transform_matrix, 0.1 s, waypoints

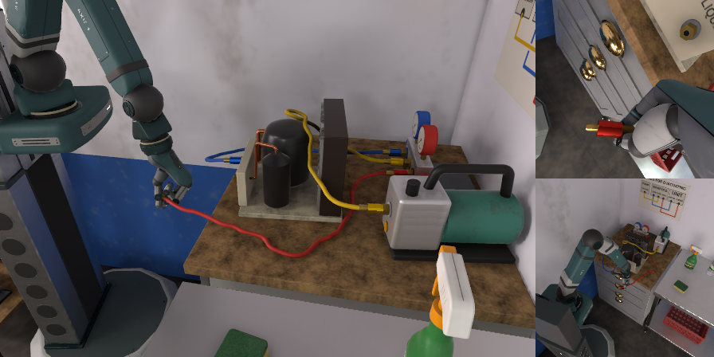R 370 -227 241, -48 -11 -87, 88 -2 -48, 0, tips 11 41 123, 17 49 125, 6 46 63. Base. Camera 612 -918 735, 0 85 -53, 100 -1 -2
matrix: -0.038 0.875 -0.483 0.370 0.994 -0.018 -0.110 -0.227 -0.105 -0.484 -0.869 0.241; gripper: 0.000; thumb: 0.011 0.041 0.123; index: 0.017 0.049 0.125; middle: 0.006 0.046 0.063
base: 0.000 0.000 0.000

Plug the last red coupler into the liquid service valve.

matrix: 0.119 0.900 -0.419 0.376 0.986 -0.157 -0.058 -0.220 -0.118 -0.406 -0.906 0.243; thumb: 0.017 0.060 0.115; index: 0.021 0.029 0.115
